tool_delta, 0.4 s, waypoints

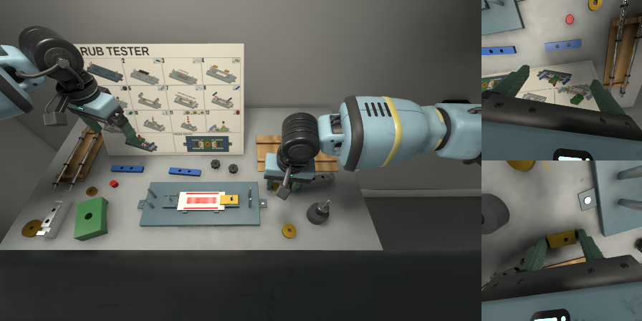R 113 501 252, 0 100 0, -99 0 12, 57. L -327 394 350, 0 100 0, -93 0 36, 110. Base. Head 0 56. Camera 514, 0 83 56, 100 0 0

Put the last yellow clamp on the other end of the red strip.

R499502495500500500482 L500500500 B500500500 E500500
